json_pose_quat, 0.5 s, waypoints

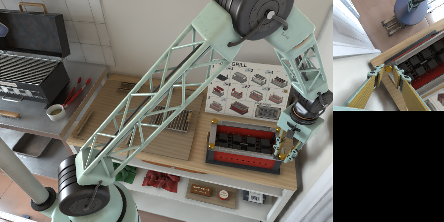R 550 -569 143, 0 0 -100, 48 88 0, 36. Base. Camera -176 -402 1054, 61 32 -72, 41 -91 -5
{"arm": {"position": [0.550, -0.569, 0.143], "rotation": [0.002, 0.248, 0.969, 0.000], "gripper": 0.036}, "base": [0.000, 0.000, 0.000]}

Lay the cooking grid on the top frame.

{"arm": {"position": [0.555, -0.552, 0.172], "rotation": [0.001, 0.199, 0.980, 0.002]}, "base": [0.000, 0.000, 0.001]}
